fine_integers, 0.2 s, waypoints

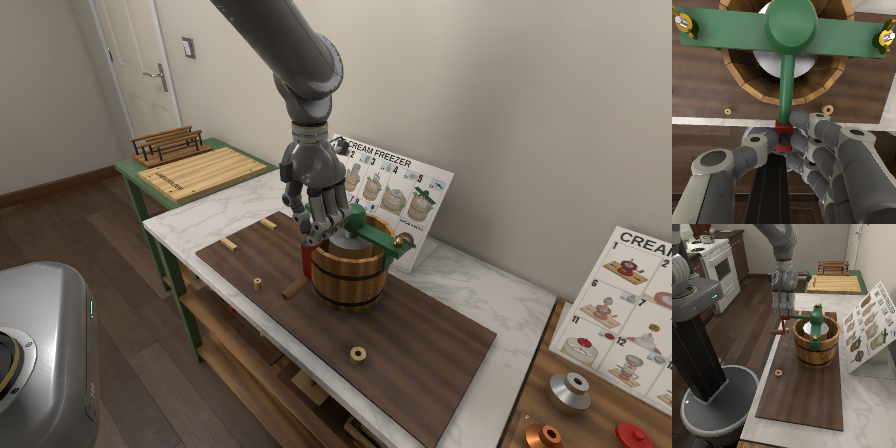R 523 144 261, 1 -3 -100, 30 -95 4, 15, tips 0 -19 175, 30 15 177, 0 18 178, -30 15 177. Base. Camera 274 -313 627, 46 69 -56, 85 -53 4
52279,14363,26125,30705,4651,79,1458,0,-1943,17536,3034,1527,17712,0,1845,17839,-3034,1499,17729,0,0,0

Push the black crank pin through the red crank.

52255,14282,27812,30705,4657,88,2179,0,-2342,17531,3034,2027,17712,0,2172,17840,-3034,1999,17730,-3,1,4
